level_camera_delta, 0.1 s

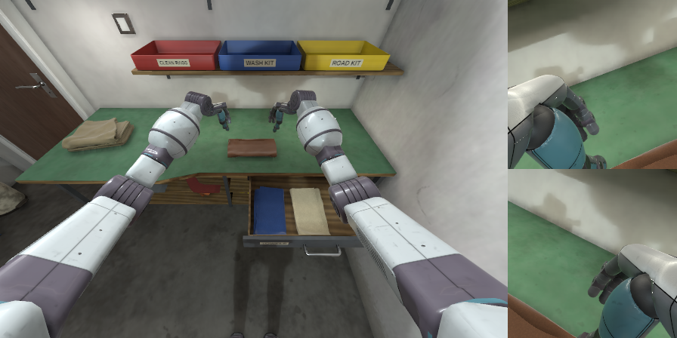R 109 539 805, -26 97 5, -16 -10 98, 57, tips 21 19 153, 30 97 155, 6 97 155. L -147 536 800, 27 96 11, 1 11 -99, 32, tips 22 -32 153, 30 -84 155, 6 -84 154. Base. Head 0 49. Camera 1463, 0 75 66, 100 0 0

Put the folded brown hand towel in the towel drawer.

R501497495502486498505t500497500i500502500m500503500 L487497488502500500501t500501500i500499500m500500500 B500500500
